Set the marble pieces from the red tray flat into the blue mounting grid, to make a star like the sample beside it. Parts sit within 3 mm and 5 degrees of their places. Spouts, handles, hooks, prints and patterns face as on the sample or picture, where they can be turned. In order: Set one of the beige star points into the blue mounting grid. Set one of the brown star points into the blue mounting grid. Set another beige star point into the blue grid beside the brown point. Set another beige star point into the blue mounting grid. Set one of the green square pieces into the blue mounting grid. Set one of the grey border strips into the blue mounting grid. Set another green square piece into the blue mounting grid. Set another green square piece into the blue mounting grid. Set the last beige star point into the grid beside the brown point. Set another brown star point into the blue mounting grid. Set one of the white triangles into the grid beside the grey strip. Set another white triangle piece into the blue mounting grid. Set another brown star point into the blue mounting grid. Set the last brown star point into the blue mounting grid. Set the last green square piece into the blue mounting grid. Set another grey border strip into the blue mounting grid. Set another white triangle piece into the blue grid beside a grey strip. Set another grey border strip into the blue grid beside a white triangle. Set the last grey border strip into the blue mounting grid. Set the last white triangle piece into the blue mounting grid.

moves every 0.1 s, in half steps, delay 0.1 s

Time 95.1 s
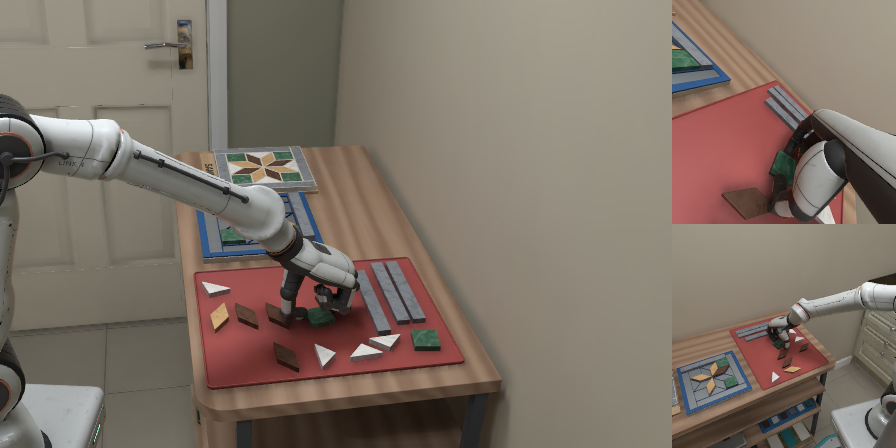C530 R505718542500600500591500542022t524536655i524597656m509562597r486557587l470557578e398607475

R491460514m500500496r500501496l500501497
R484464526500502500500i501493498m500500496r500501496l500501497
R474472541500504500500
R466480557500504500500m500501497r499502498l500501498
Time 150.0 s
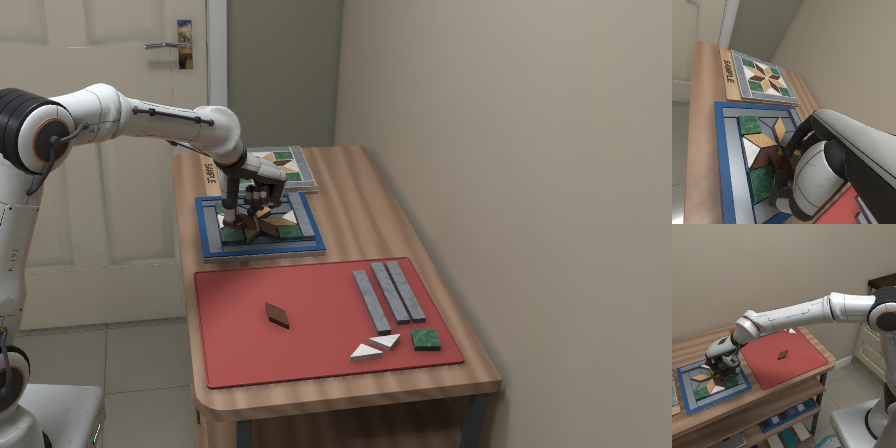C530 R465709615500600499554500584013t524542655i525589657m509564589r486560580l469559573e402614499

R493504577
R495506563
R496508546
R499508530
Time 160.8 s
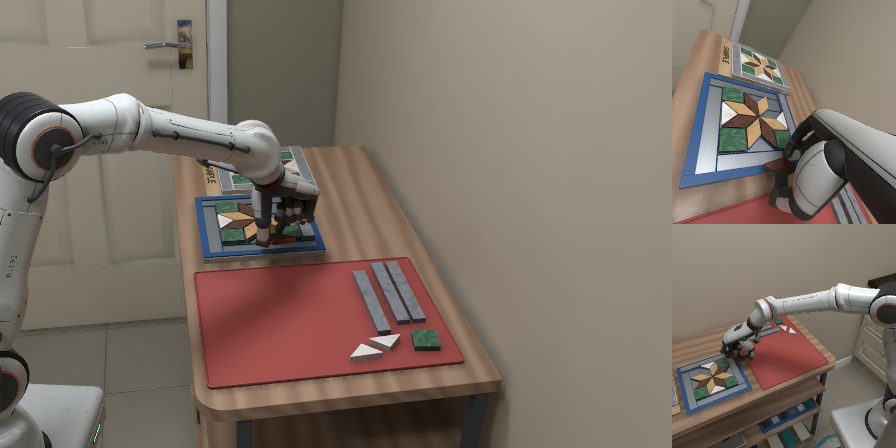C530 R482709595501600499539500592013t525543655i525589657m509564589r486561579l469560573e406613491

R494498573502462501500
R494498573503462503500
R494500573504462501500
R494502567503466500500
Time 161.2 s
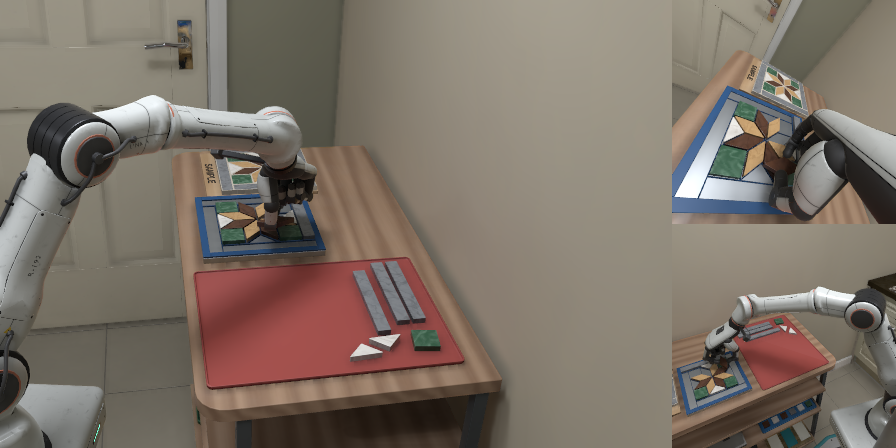C530 R481709614501600499506501600013t525543655i525589657m509564589r486561579l469560573e418624506

R495504560502470501500
R496506549502476501500
R498510534502482501500
R497510523504488501500
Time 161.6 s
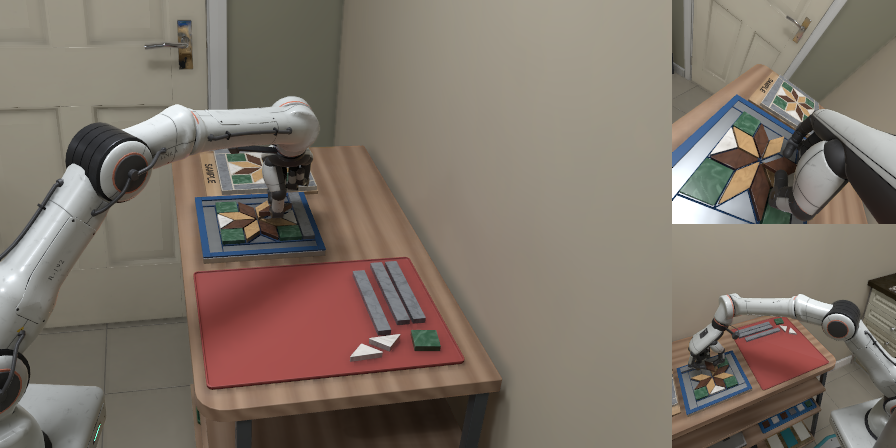C530 R480710626501600499485501599013t525543655i525589657m509564589r486561579l469560573e424635516

R497508513503492500500
R498504506
R497502503502498501500
hold
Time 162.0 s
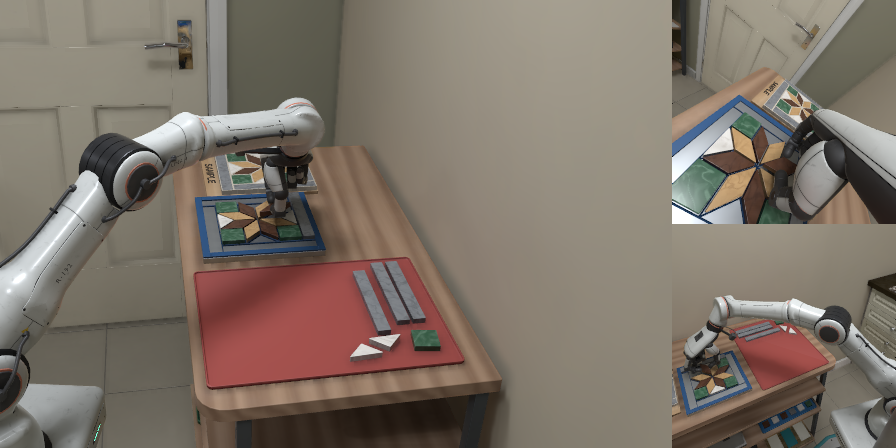C530 R480713629501600500479500598013t525543655i525589657m509564589r486561579l469560573e426638518

hold
R500498497
hold
hold
R498500499
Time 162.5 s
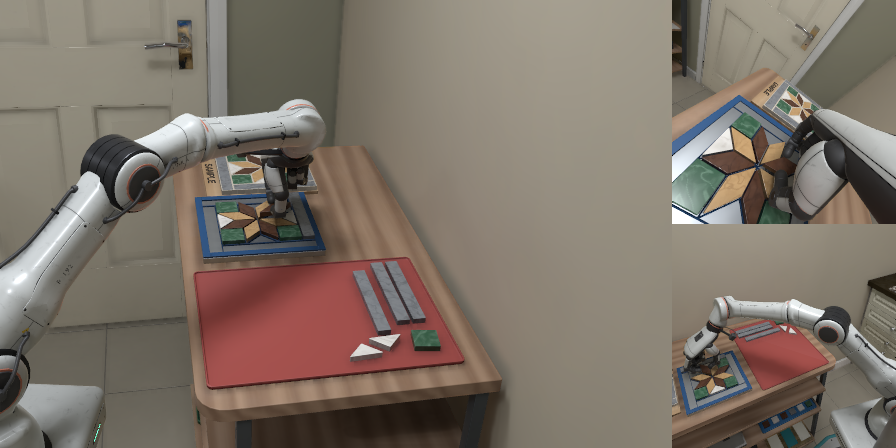C530 R480713630500600501479499598013t525543655i525589657m509564589r486561579l469560573e426639518

R498502499
R498506499
R497508497
R497508497
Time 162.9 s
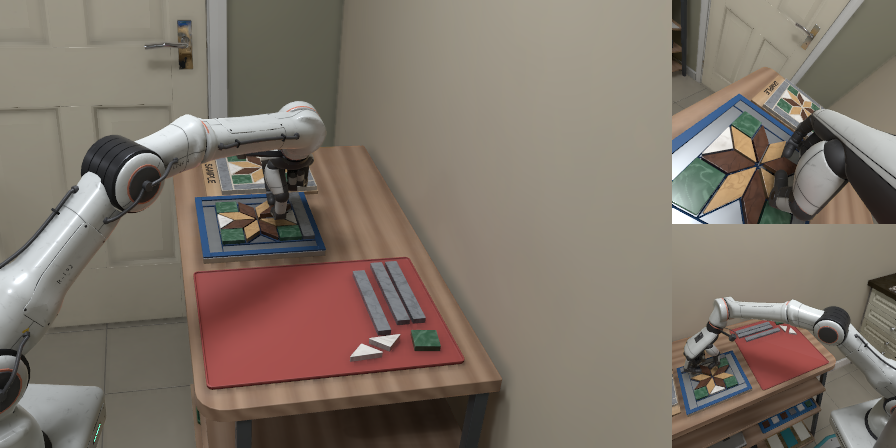C530 R480714630500600501479500598013t525543655i525589657m509564589r486561579l469560573e426639518

R498506499
R498504499
R498502499
hold
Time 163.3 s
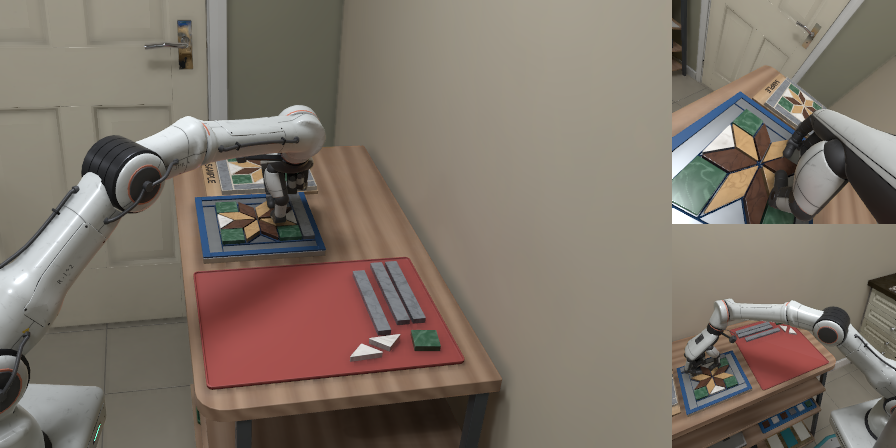C530 R480716630500600501479499598013t525542655i525589656m509564589r486561579l469560573e426639519

hold
Rt500504498i500497499
Rt500501500i500500501
Rt500499500i500501500
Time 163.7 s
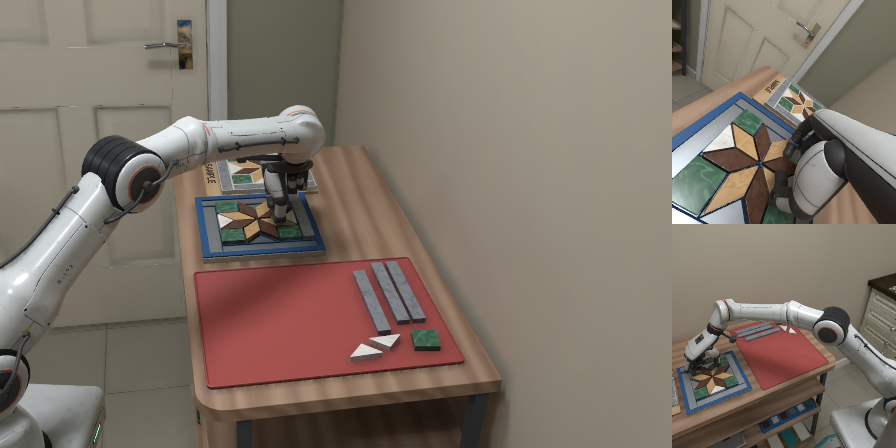C530 R480716630500600501479499598013t524542655i525589656m509564589r486561579l469560573e426639519

Rt500498500i500502500
Rt500497500i500503500
R497500497t500496500i500504500
hold
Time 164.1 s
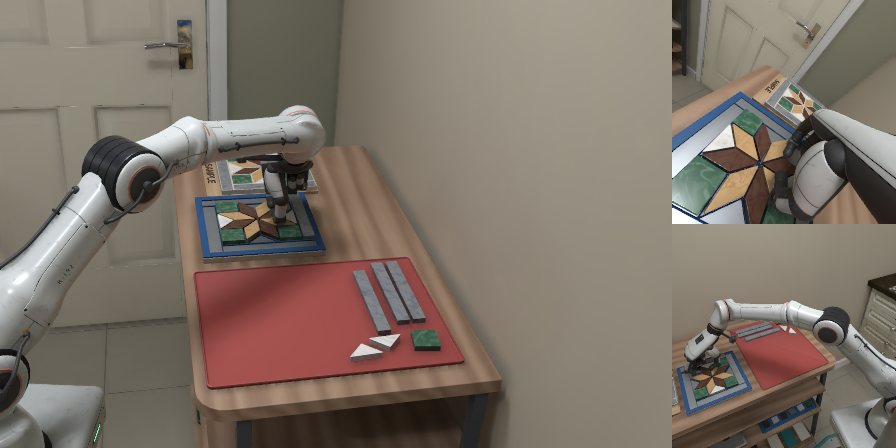C530 R480716630500600501479499598016t524540655i525591656m509564589r486561579l469560573e426639519

R498500499t500497500i499504501
hold
Rt500498501
R500496497t500498501
R500490497
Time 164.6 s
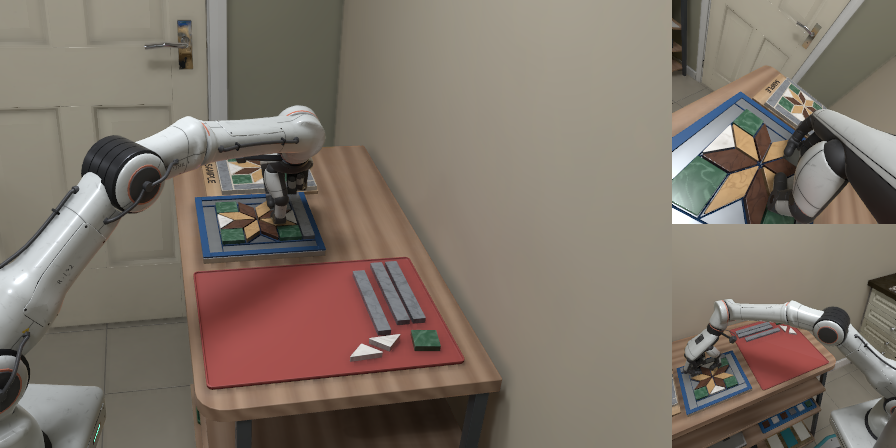C530 R480716630500600501479499598020t524537655i525594656m509564589r486561579l469560573e426639519

R501482496r501500500l499500500
R501476493t500502500m500499504r501499502l499499502
R508476484i500499500m500498509r500499505l501497507
R518480471500502500500t500503499m500497511r499498505l501498505
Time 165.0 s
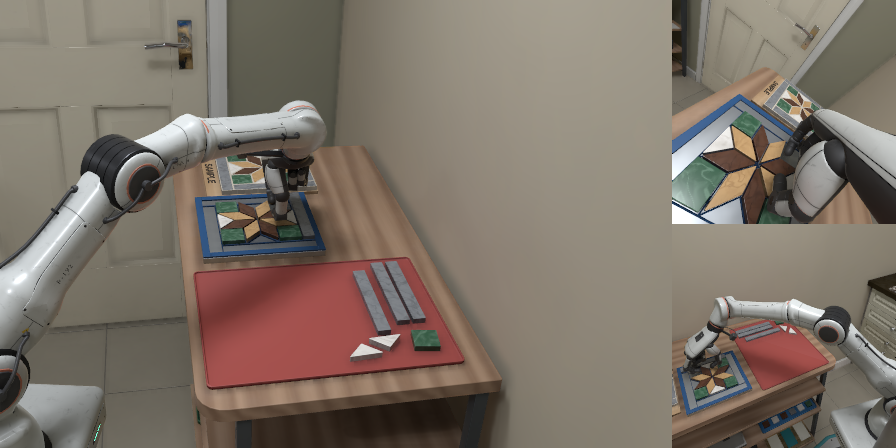C530 R481712628500600501479499598020t524538655i524595657m509563593r486560582l468559575e426638517

R528484456m500499510r499497509l502497507
R539488439500502500500m500500507r500499506l501499505
R550492427500502500500m500501505r500501505l501498504
R557494418500504500500r500500503l501500503
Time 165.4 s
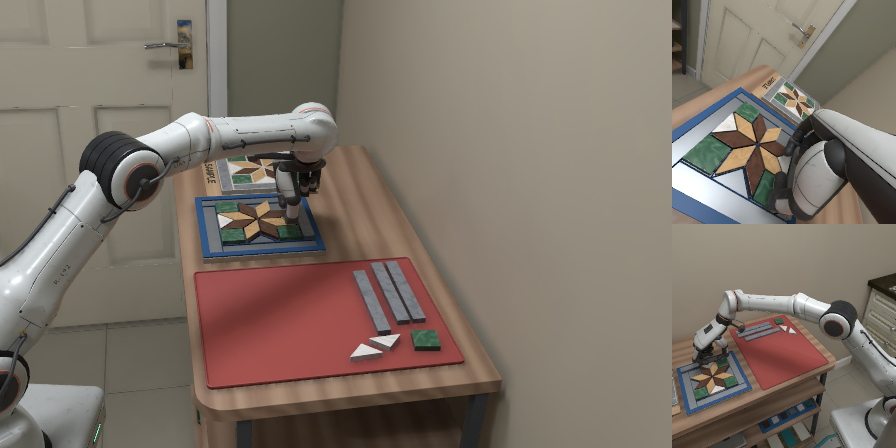C530 R490710616501600501480499598017t524540655i525594657m509562604r486558590l469556582e428634511

R558496413r500500503
R559498412497504500500
R559498412497504500500r500499502
R559498412498504499500
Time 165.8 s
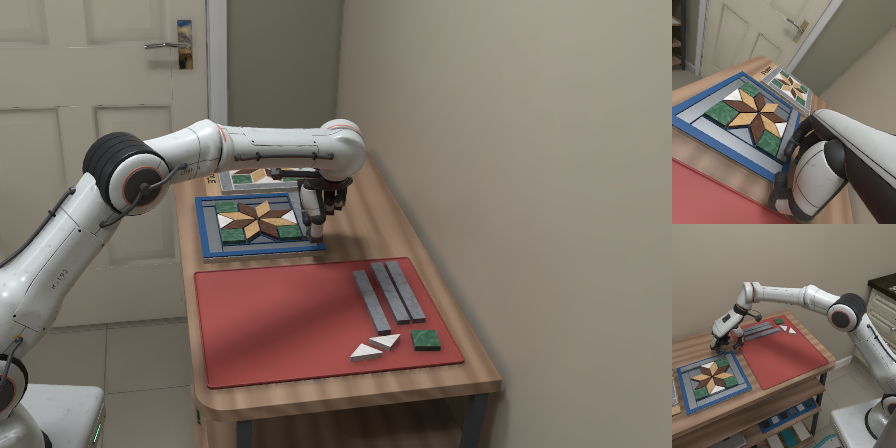C530 R503709597501600501484499599017t524540655i525594657m509562605r486558593l470556584e432631502

R559498412
R559498412497502500500
R559498412499504502500
R557500415499504502500
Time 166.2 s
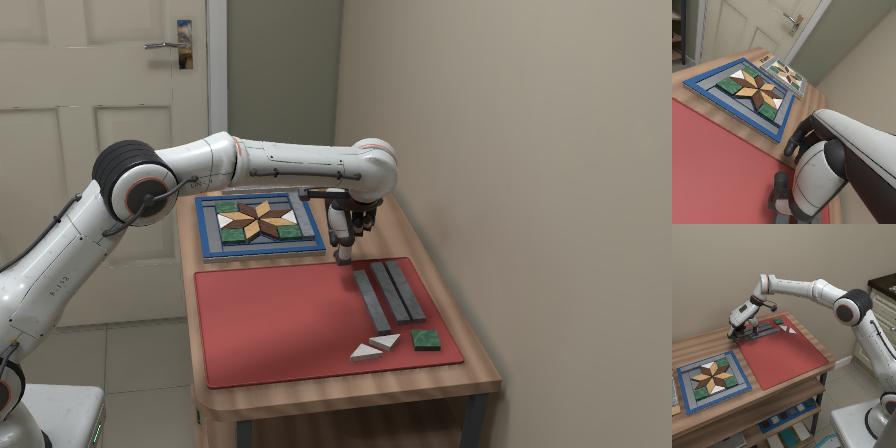C530 R517709578500600501486499599017t524540655i525594657m509562605r486557594l470556584e437631495

R561498413498504499500
R561498413498504499500
R561498410
R558498413499504502500
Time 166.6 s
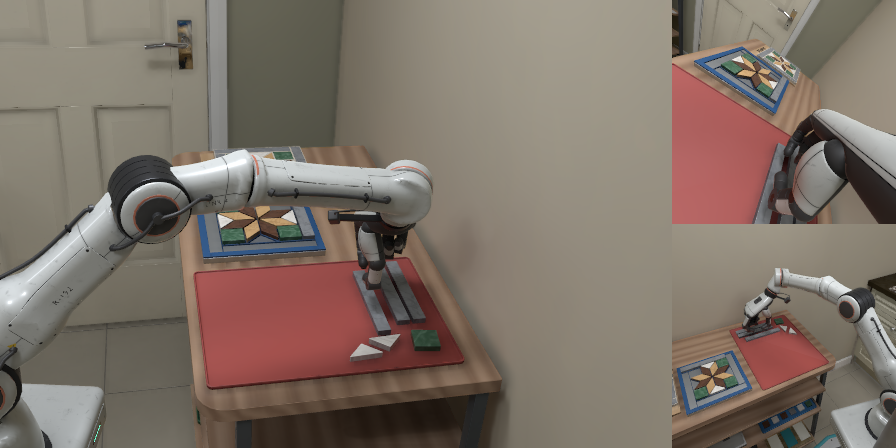C530 R531710558501600501489499599017t524540655i525594657m509562605r486557594l470556584e444635488

R560498415
R559500412498504499500
R554504418
R548506428498502499500
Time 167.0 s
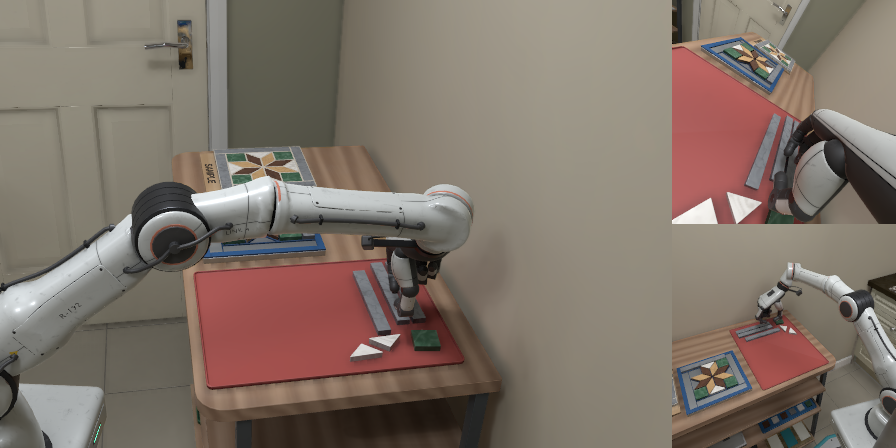C530 R544710539501600501491499600017t524540655i525594657m509562605r486557594l470556584e452642482

R540512442
R528516456500502500500
R518518468
R511516480498502499500
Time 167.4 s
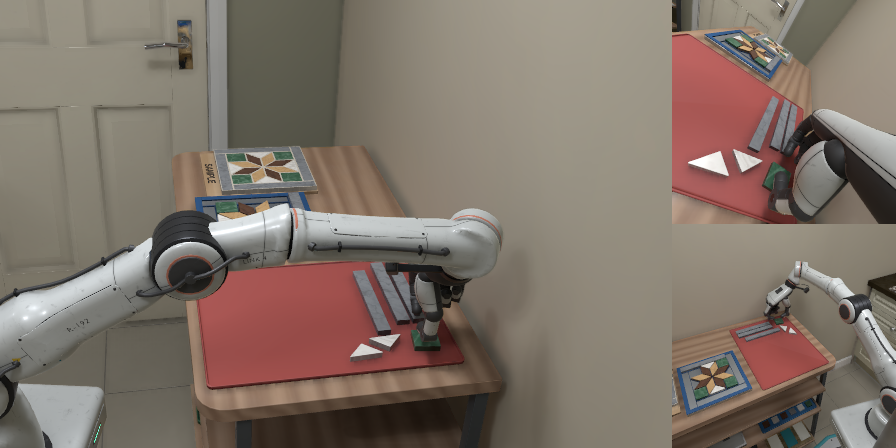C530 R552714529500600501492499600017t524540655i525594657m509562605r486557594l470556584e457649478

R506510489
R502504494
hold
R497500497
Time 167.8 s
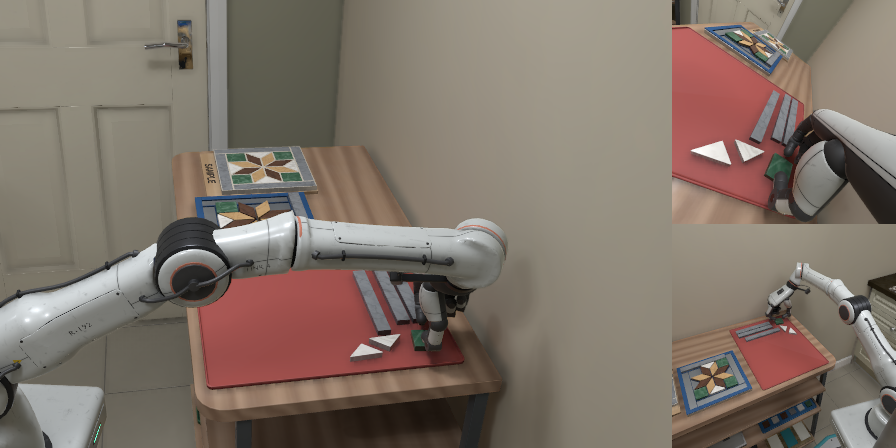C530 R553716528501600500493500600017t524540655i525594657m509562605r486557594l470556584e458650477

hold
R498498499
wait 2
R498500499t499494500i499505500
R498502499t499493500i499507500
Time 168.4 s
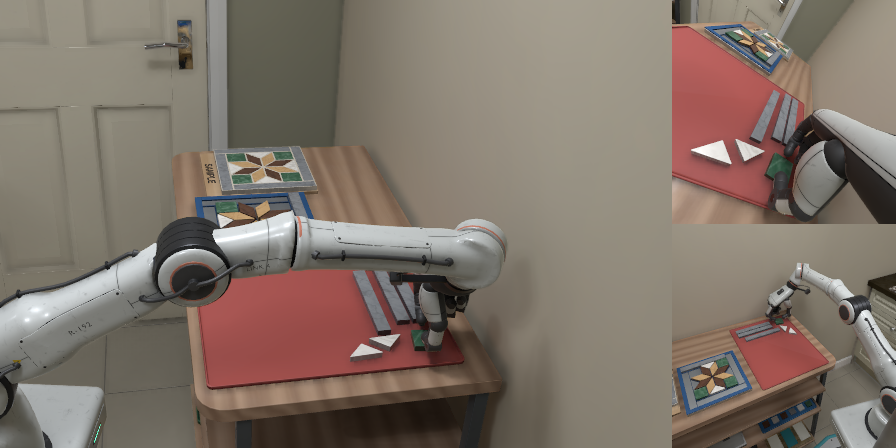C530 R553716528501600500493500600017t524540655i525594657m509562605r486557594l470556584e458650477

R497506500
R496510499500502500500
R497512497
R500510497
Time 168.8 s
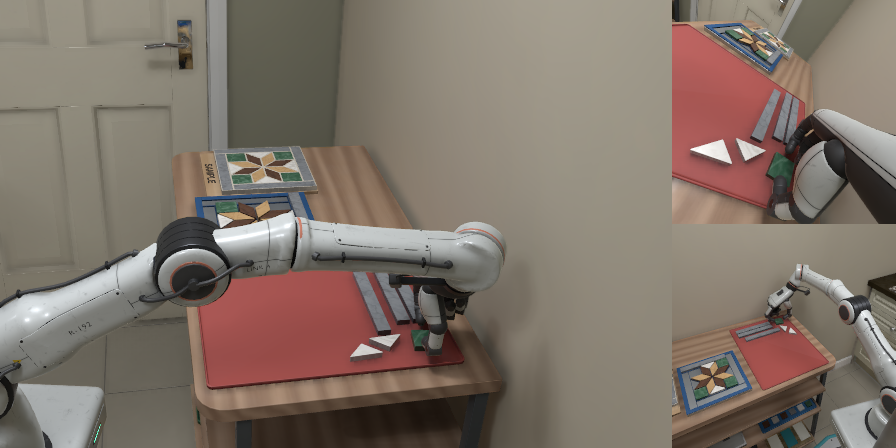C530 R553718528501600500494500600028t523533655i523601657m509562605r486557594l470556584e458650478

R498506499
hold
R497498497
hold
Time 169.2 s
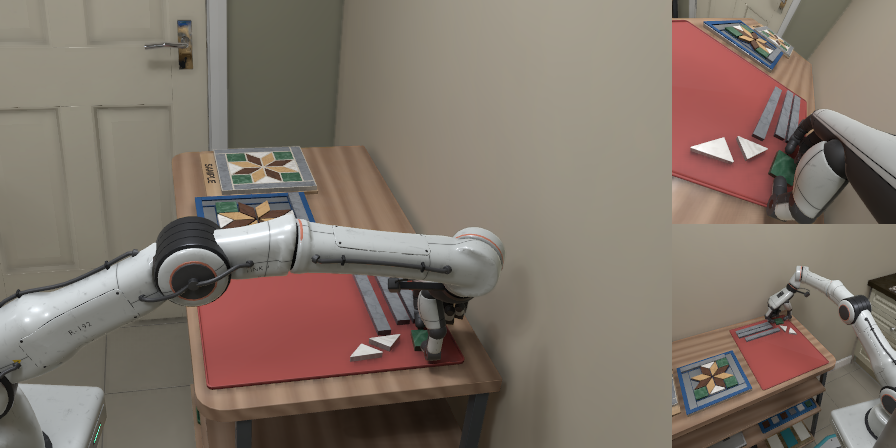C530 R553719528501600500494500600028t523533655i523601657m509562605r486557594l470556584e458650478

R498498499
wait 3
Rt501508500i500496500
hold
Ri501495500
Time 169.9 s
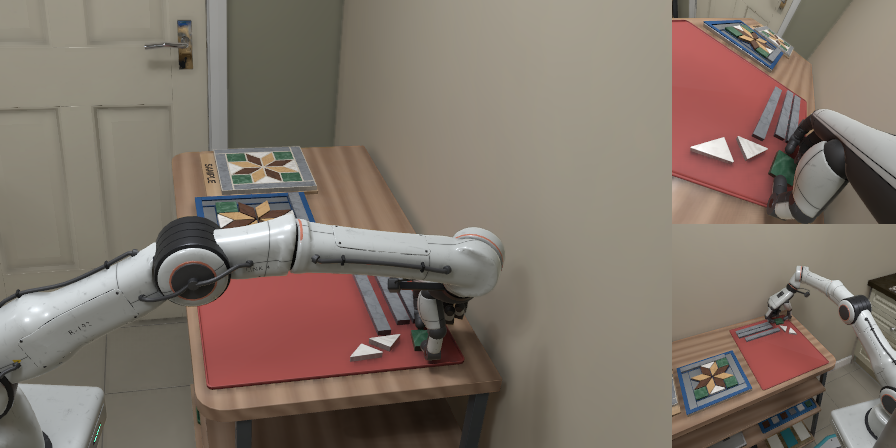C530 R553720528501600500494500600022t524537655i523599657m509562605r486557594l470556584e458650478

Rt500499499i500498499
Rt500502498i501496498m500500498r500500498l500500499
Rt500505498i501494498m500499495r500500496l501500496
Rt500507498i501494498r500500496
Ri501493498m500500495r500500496l501501496
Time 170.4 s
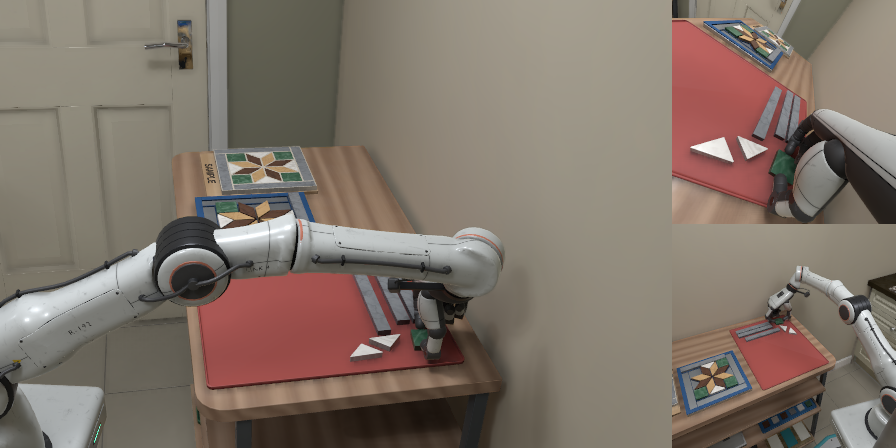C530 R553720528501600500494500600022t524536655i524598656m509561601r486557590l470556581e458650478

R498494499m500500495r500500496l501501496
R498488499r500501496
R497478500m500500496r500501496l500501497
R495466503500502500500m500500496r500501496l500501497
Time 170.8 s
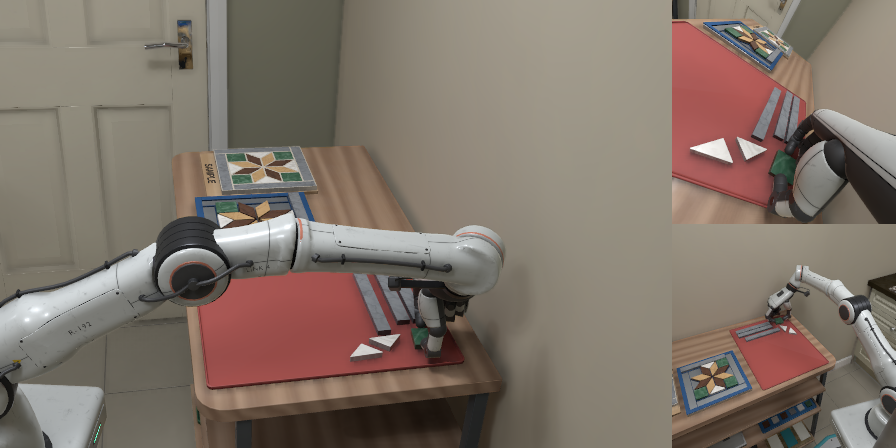C530 R553717528501600500494500600022t524536655i524598656m509561596r486558586l470557577e458650478

R487460513500506500500
R480462525500510500500t501507498m500500496r500501496l500501497
R471472541500514500500
R463480558500520500500m500501497r499501497l500501498
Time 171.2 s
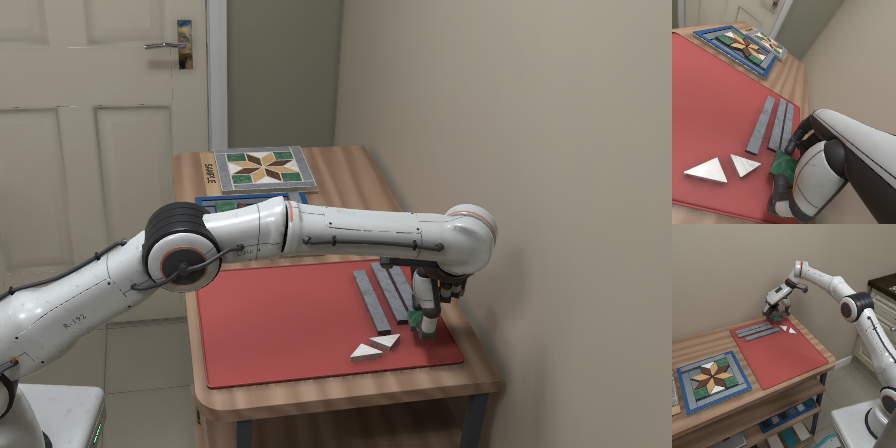C530 R549710534500600500502500600022t524536655i524598656m509562591r486558581l469559574e452642479

R452488572500526500500
R447492581501530498500m500502498r499502499
R442496587501532498500
R441496588500532497500
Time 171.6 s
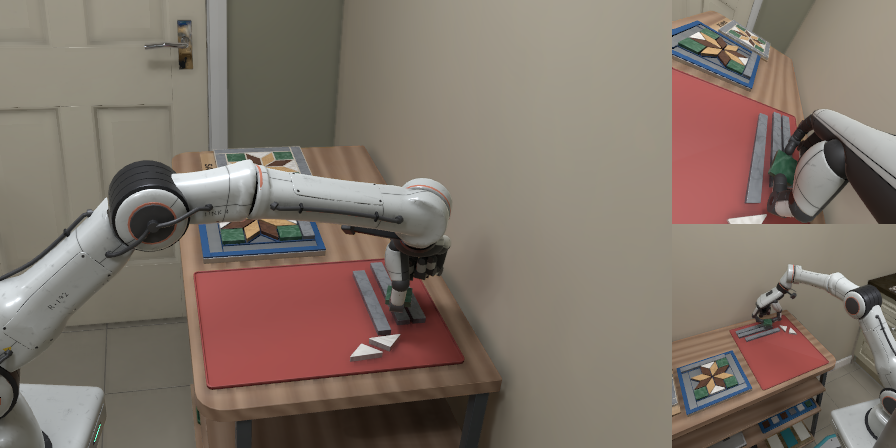C530 R538709552500600500524500597023t524536655i524597656m509564589r486560580l469559573e439629485

R443496585500530497500
R445496586501530498500
R445498586501532498500
R442498587501532498500
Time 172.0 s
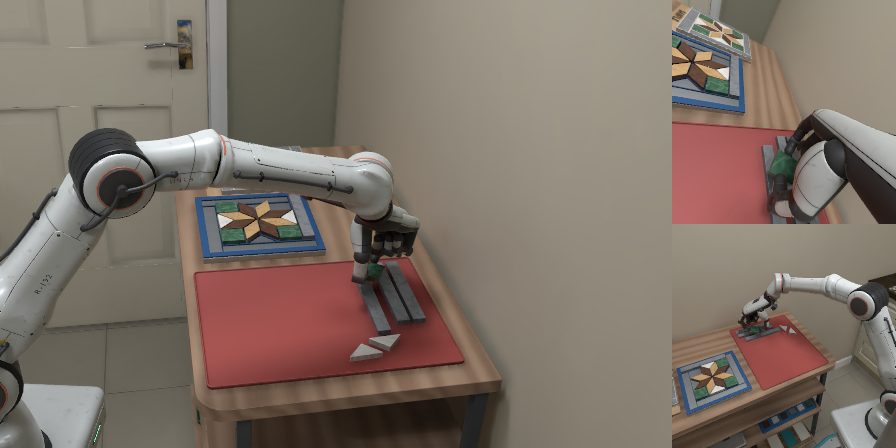C530 R526709571500600500547500588023t524536655i524597656m509564589r485560580l469559573e427622490

R442496587501532498500
R443496588501532498500
R443496588500530497500
R446498585500530497500
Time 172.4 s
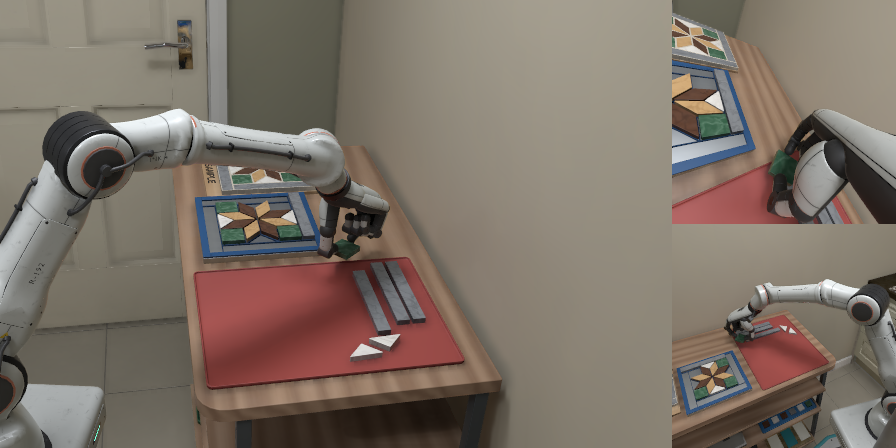C530 R514709591500600500567500575023t524536655i524597656m509564589r485560580l469559573e419620497

R447496583501530498500
R446498585500530500500
R443498588500532500500
R443496588501532498500
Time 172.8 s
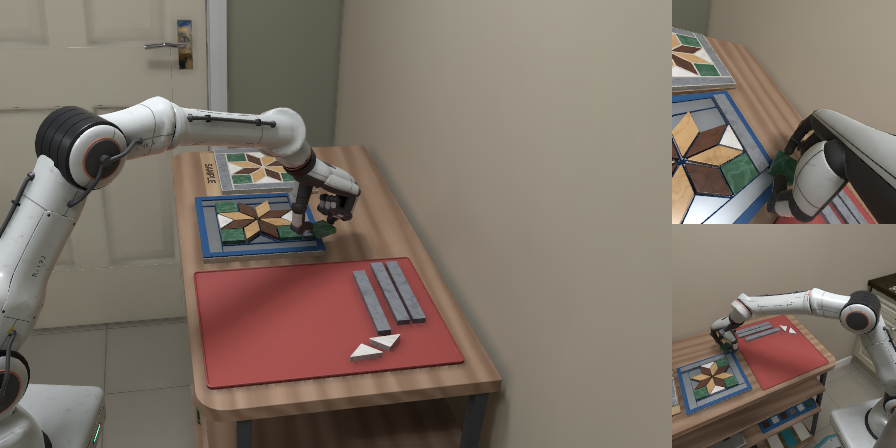C530 R502709610500600500582500557023t524536655i524597656m509564589r485560580l469559573e415623507

R443496585501532498500
R445498586500532500500
R447502583498530499500
R453504573498526499500
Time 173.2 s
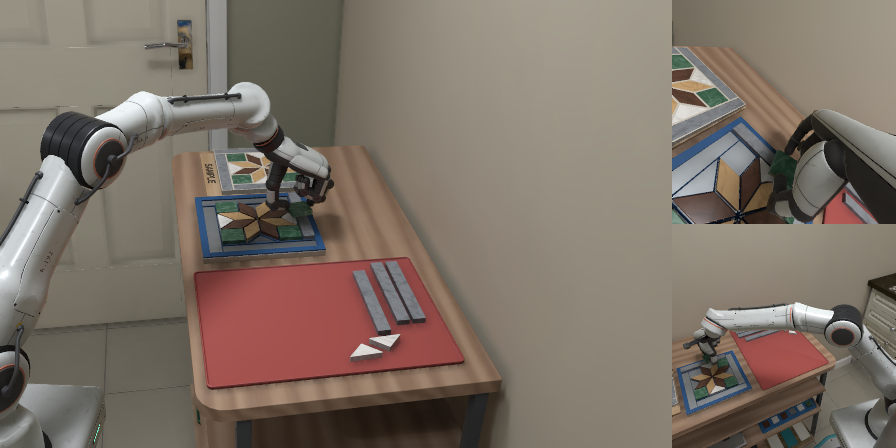C530 R490709629500600500594500535023t524536655i524597656m509564589r485560580l469559573e412633522

R462506556501520498500
R470508543501516498500
R479510529500510500500
R488508518500506500500
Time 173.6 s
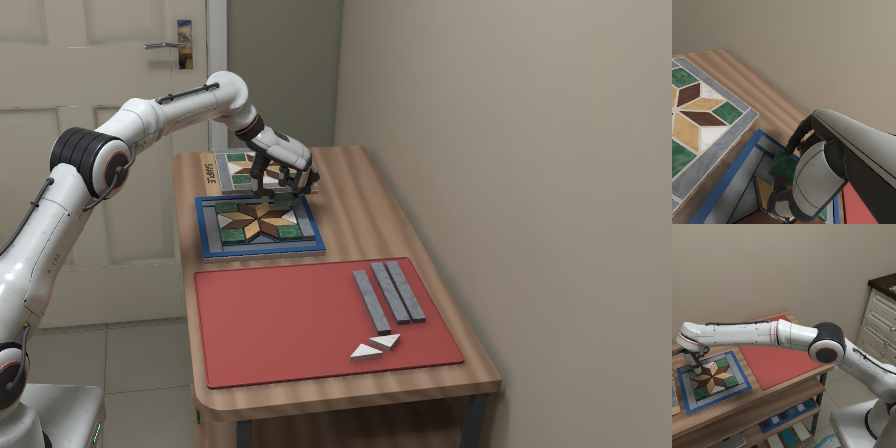C530 R483711640501600500598499522023t524536655i524597656m509564589r485560580l469559573e411643532

R492506509
R496502505
R498500499502500501500
R500498497
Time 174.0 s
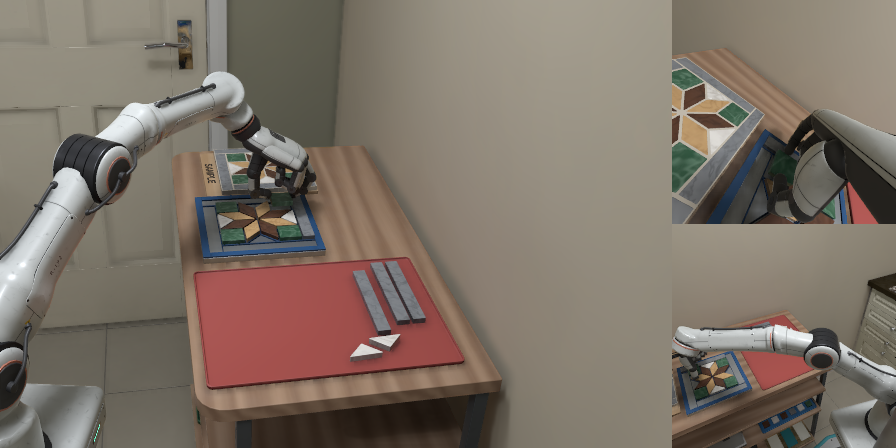C530 R482712642500600501598499521023t524536655i524597656m509564589r485560580l469559573e410645533

hold
R498496499
hold
R497498497
R497502497
R497504497
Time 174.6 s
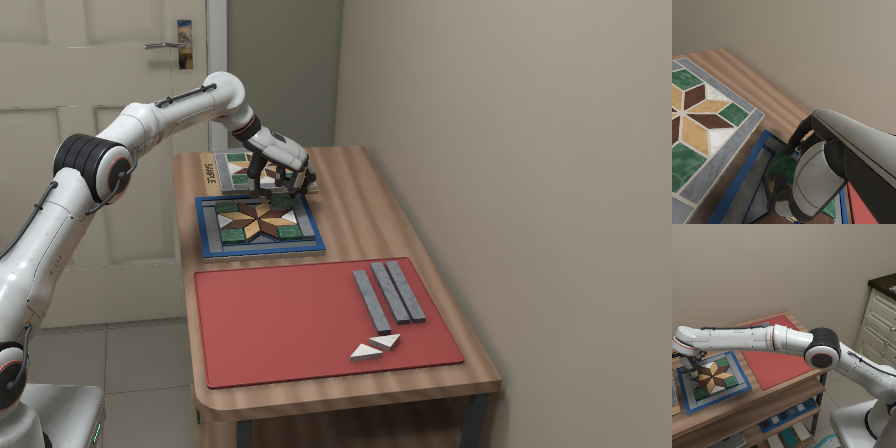C530 R482713642500600501598500521023t524536655i524597656m509564589r485560580l469559573e410645533

R500506497
R500508497500502500500
R500508497
R497506497
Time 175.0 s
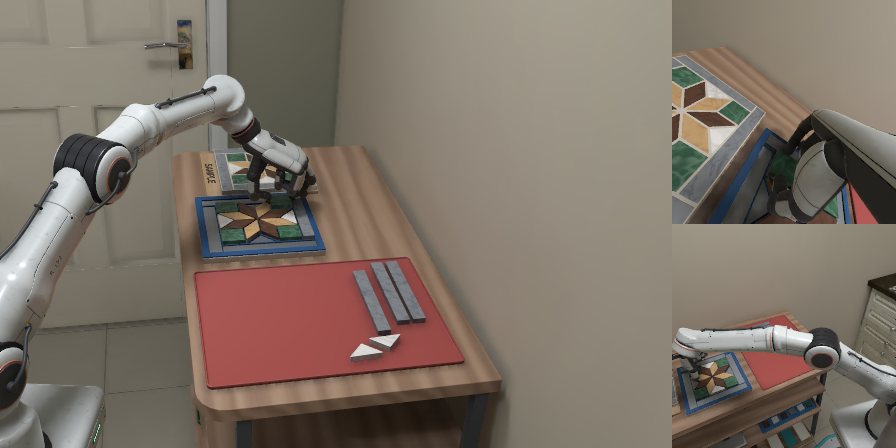C530 R482715642500600501598500520023t524536655i524597656m509564589r485560580l469559573e411646534

R497502497
R498500499
hold
R500500497
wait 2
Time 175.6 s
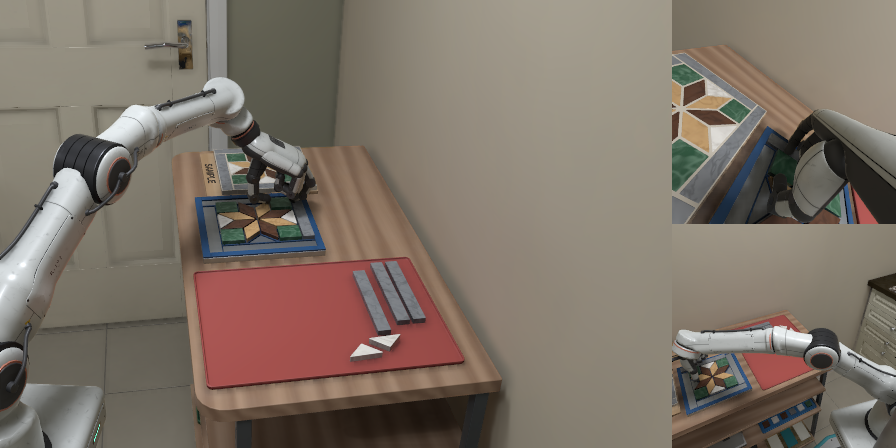C530 R482716642500600501598500520023t524536655i524597656m509564589r485560580l469559573e410645534

Rt500505498i500497499
Rt500501500i500499500
Rt500499500i500501500
Rt500498500i500502500
Rt500497500i500503500
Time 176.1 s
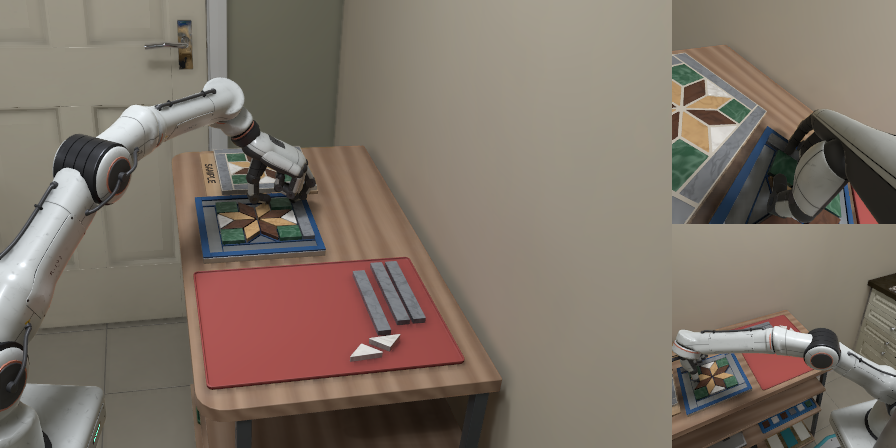C530 R482716642500600501598499520024t524536655i524597656m509564589r485560580l469559573e410645534

Ri500504500
Rt499497500i499504501
hold
hold
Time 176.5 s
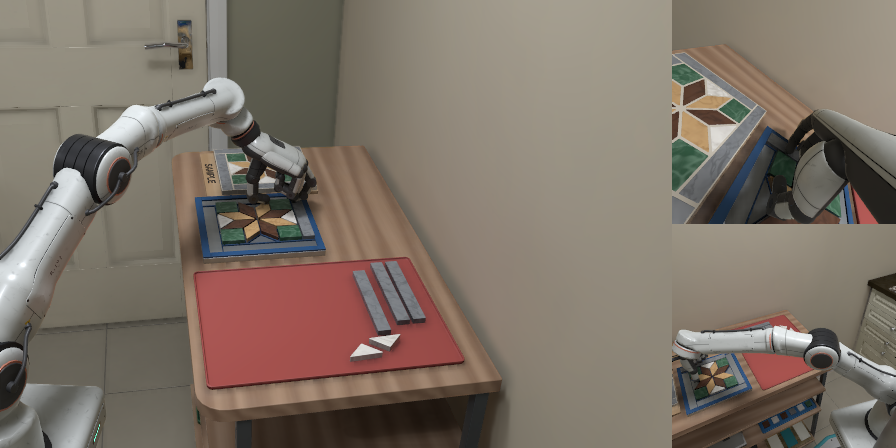C530 R482716642500600501598500520028t524533655i524600656m509564589r485560580l469559573e410645534

hold
R500498497i499503501r501500500l499500500
R500490497t501500500i500503501
R501484496
R501478493t500501500i500499500m500499504r500499502l500500502
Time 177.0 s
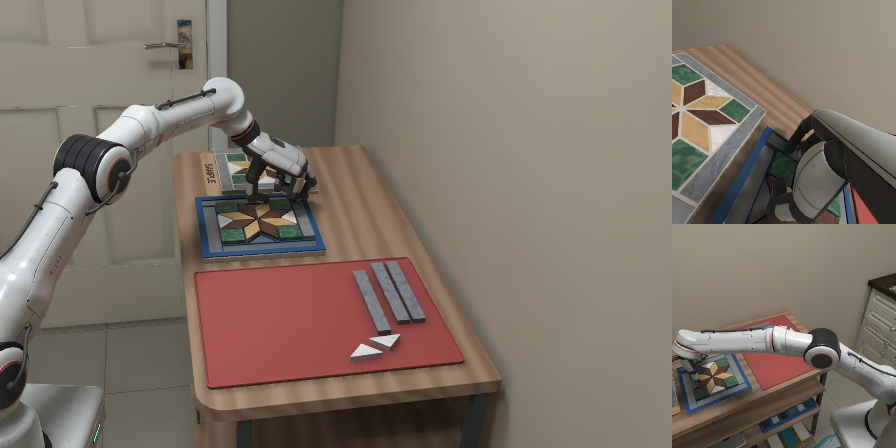C530 R482715642500600501598500520030t523532655i523602656m509564589r486560580l468559573e410645534

R506476484m500499508r499499505l502497507
R513478472m500500510r499498505l501498505
R523484457m500500509r500498509l502496505
R531488440m500500508l501498504
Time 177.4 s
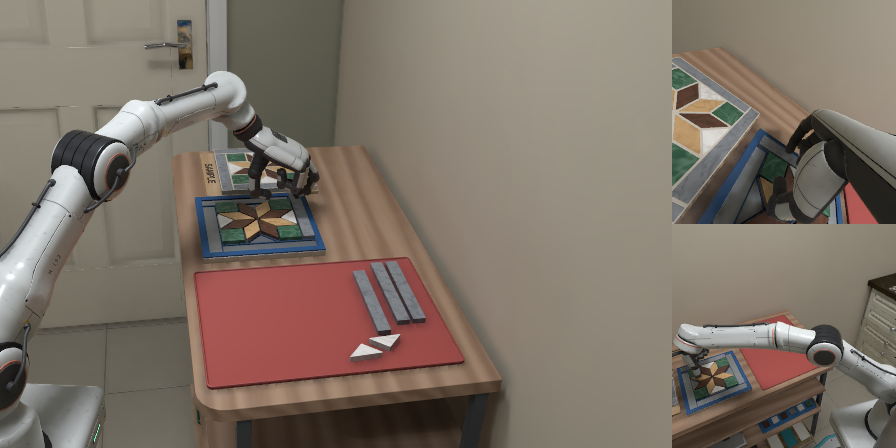C530 R484711637500600501598500520029t523533655i523601657m509563597r486558585l469557578e411640529

R540490426m500499506r500499506l502498504
R546494416
R547498412m500499502r500500503l501500502
R550498407r500500502l500501502
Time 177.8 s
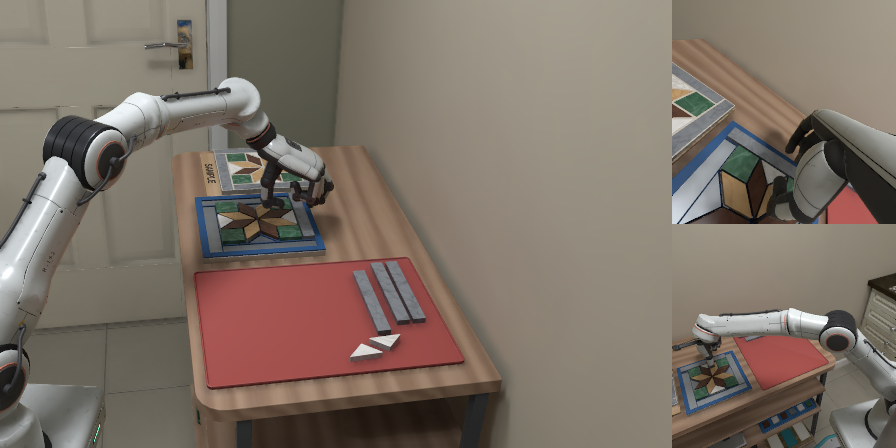C530 R494709621500600501598500520028t523533655i523601657m509562605r486557592l470554582e412629517

R548496410
R549498408498500499500
R548498410
R549498408
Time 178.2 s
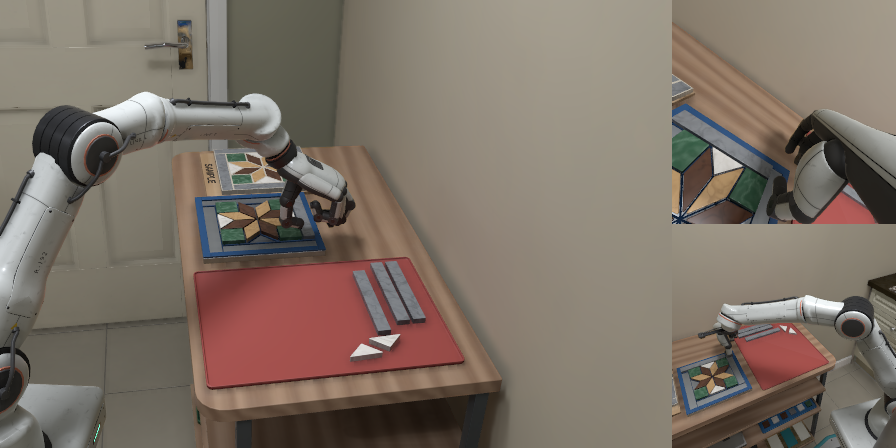C530 R505710601500600501598499520028t523533655i523601657m509562605r486557594l470555584e413622506

R548496410500500500500
R549496408
R548498410
R548500410
